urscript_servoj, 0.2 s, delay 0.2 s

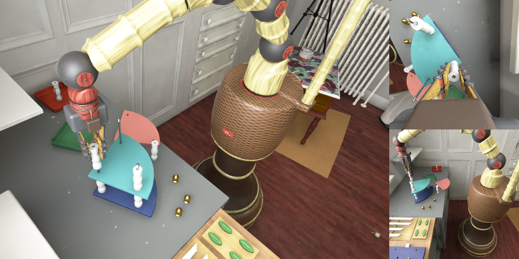R joints 10 38 22 57 0 63 -90, 766 -122 998, 0 0 -100, 99 -16 0, 22. Torso joints 248. Base. Camera 997 371 1628, -59 -41 -70, -67 73 14
servoj([0.1664, 0.6655, 0.3782, 1.0000, 0.0017, 1.0945, -1.5760])
rq_move(212)
set_torso([0.248])
set_base([0.000, 0.000, 0.0000])

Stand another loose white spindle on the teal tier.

servoj([0.1672, 0.6865, 0.4000, 1.0055, 0.0019, 1.0424, -1.5768])
rq_move(255)
set_base([0.000, 0.000, 0.0001])
